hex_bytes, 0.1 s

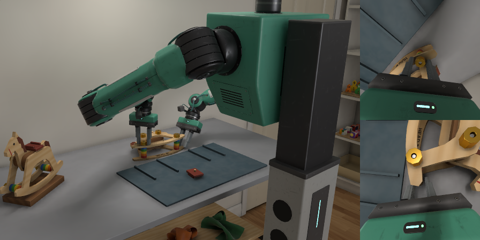R 23 655 1670, -32 83 -45, -82 -1 58, 27. L -142 592 1539, 0 100 0, -96 0 29, 35. Base. Camera 673, 1 31 95, 100 -2 0

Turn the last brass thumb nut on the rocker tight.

800800800800800800C177F88097FD8047FC537AE1800800800
